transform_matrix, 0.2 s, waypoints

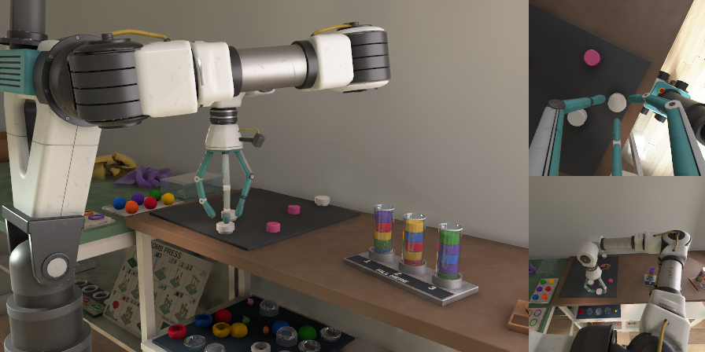R 412 19 50, 0 0 -100, -100 7 0, 51, tips 0 -32 199, 27 16 199, -27 16 199. Base. Camera -293 -916 388, 64 73 -21, 75 -66 0
matrix: -0.070 -0.998 -0.003 0.412 -0.998 0.070 -0.003 0.019 0.003 0.002 -1.000 0.050; gripper: 0.051; thumb: 0.000 -0.032 0.199; index: 0.027 0.016 0.199; middle: -0.027 0.016 0.199
base: 0.000 0.000 0.000

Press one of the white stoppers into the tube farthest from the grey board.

matrix: -0.070 -0.998 -0.001 0.412 -0.998 0.070 -0.001 0.019 0.001 0.001 -1.000 0.050
